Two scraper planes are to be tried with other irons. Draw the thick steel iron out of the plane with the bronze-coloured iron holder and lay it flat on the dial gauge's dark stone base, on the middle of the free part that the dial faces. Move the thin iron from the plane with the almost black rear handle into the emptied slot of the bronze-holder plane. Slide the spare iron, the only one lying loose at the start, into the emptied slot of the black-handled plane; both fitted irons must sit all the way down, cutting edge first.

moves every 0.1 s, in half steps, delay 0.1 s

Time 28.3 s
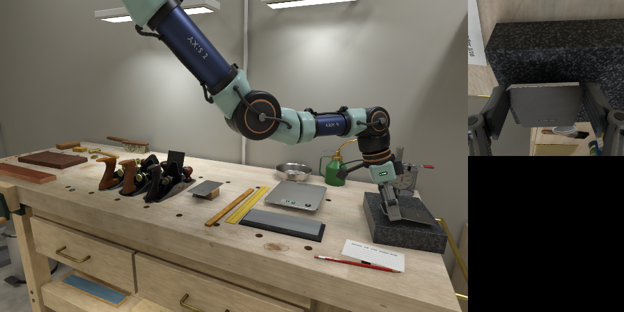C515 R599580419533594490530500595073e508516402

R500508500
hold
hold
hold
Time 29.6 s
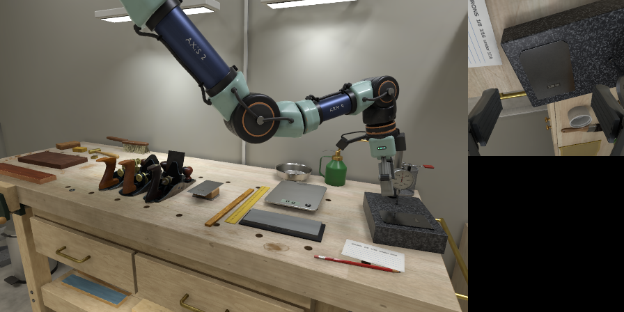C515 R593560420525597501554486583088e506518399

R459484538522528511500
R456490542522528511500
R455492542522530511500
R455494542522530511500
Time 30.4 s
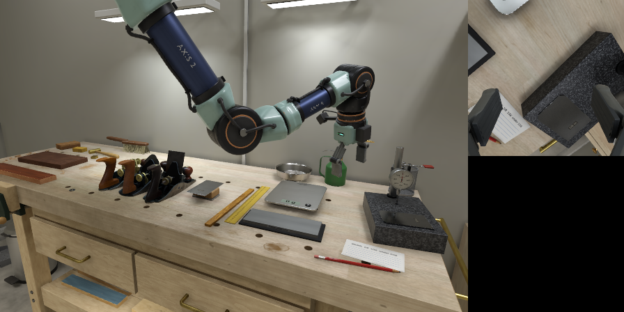C515 R574555437516596524586475544088e496525399

R457494546522528511500
R456494544524530510500
R455494542524530510500
R457494543521528509500
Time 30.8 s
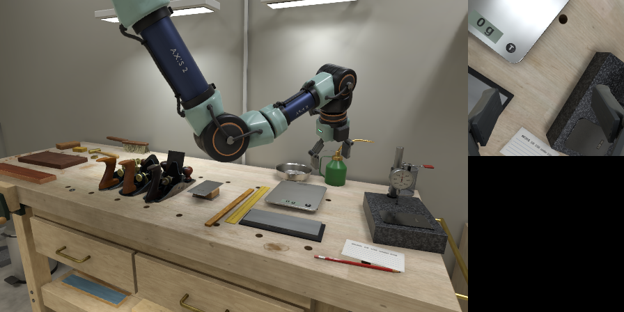C515 R564554447515592536595476520088e489529399

R456492544521528509500
R457492543524528510500
R457494543524528510500
R457494543522528511500
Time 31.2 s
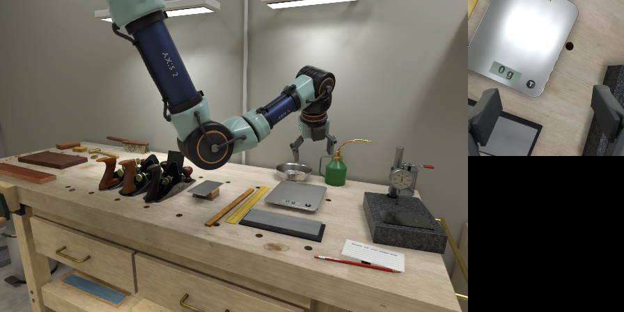C515 R555552457518586547598482495088e480533398

R457494543521528509500
R456494544523530508500
R458494541523528508500
R461492537521526509500
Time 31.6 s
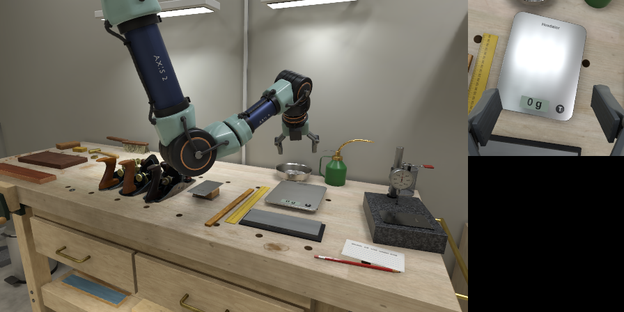C515 R545551466524580556595491472088e471535396

R467494531517520507500
R478496523512514505500
R488498511506508503500
hold
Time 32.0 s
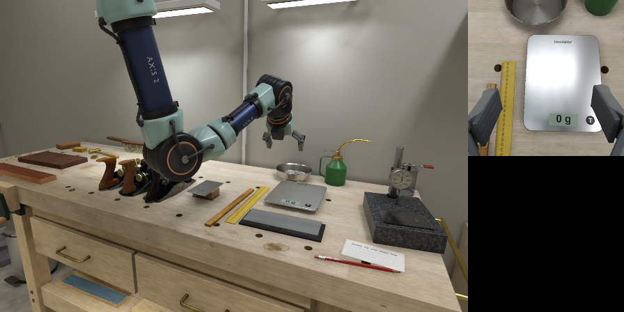C515 R539549472528575560591500458088e467536395

R500502500
hold
R500500500
B500504500
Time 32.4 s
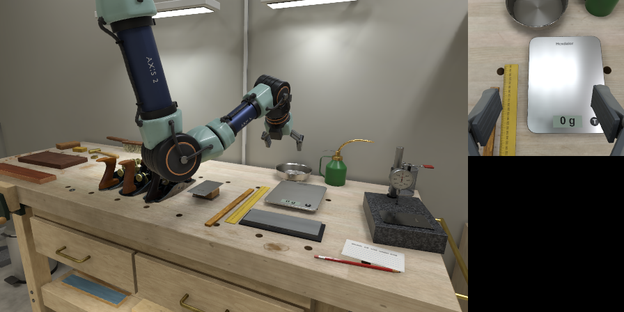C515 R539550472528574560591500458088e467536395

B500513500
B500524500
B500535500
B500543500
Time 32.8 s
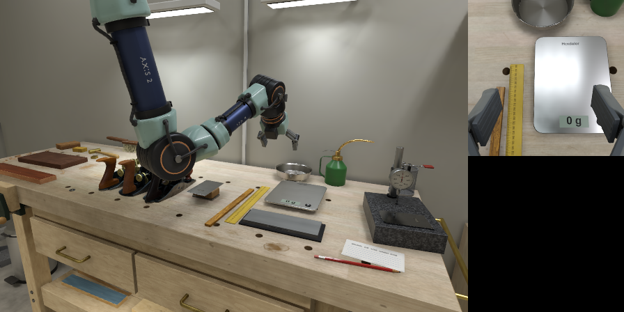C515 R533550475528574561591500458088e458536399

B500551500
B499557500
B499561500
B500565500
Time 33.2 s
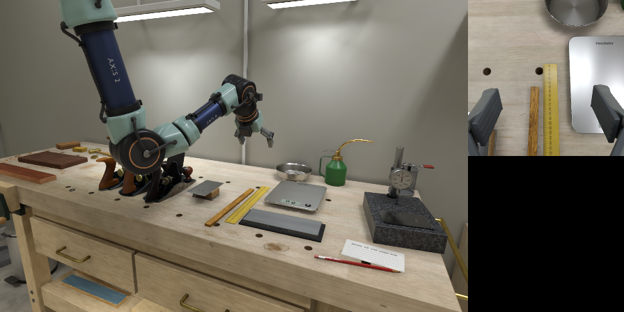C515 R512550486528574561591500458088e437536409

B500567500
B500568500
B499567500
B499565500
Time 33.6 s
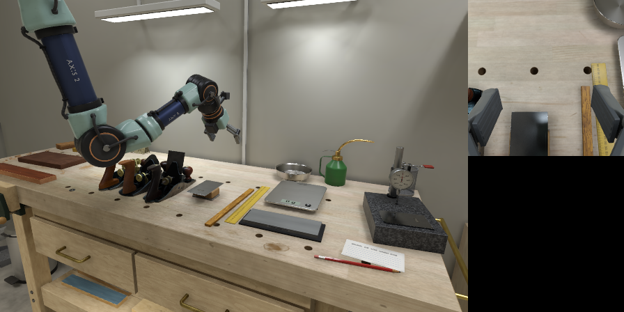C515 R486550499528575561591500458088e410536423

B500561500
B500556500
B500549500
B500541500
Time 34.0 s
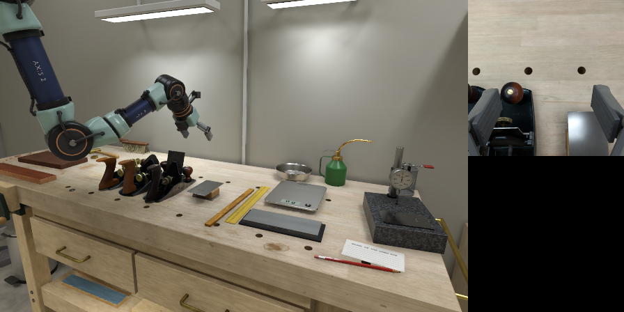C515 R463550510528574560591500458088e388536434

B500532500
B500522500
B500513500
hold
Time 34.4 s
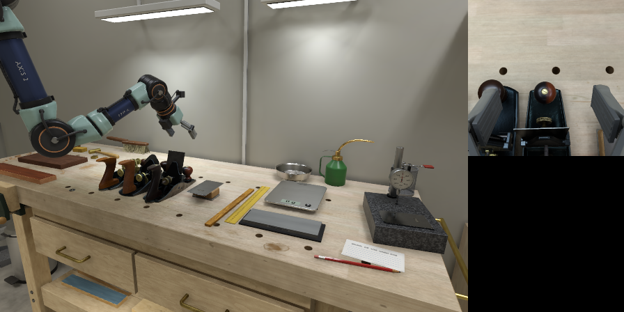C515 R451550516528574560591500458088e378536439

hold
hold
hold
hold
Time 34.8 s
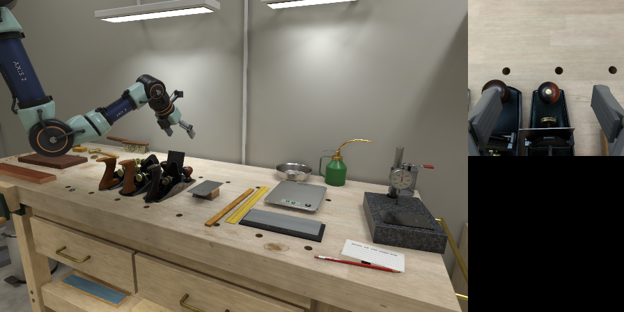C515 R451550516528574560591500458088e379536439

R498506501492500498496
R497512499482500496490
R496518502473498496500
R496522502468498495488
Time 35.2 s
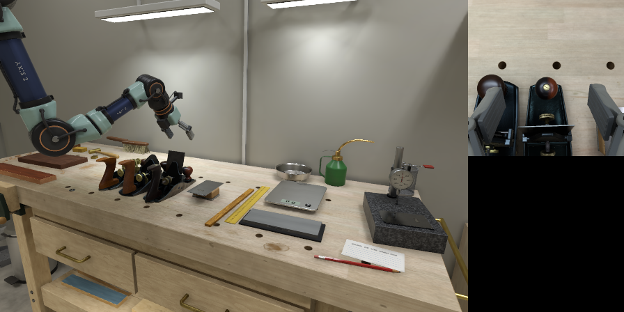C515 R450552516530580552591493459078e380536441

R496524500465500494500
R495524498466500496491
R496524500466498496500
R496522500465498494492
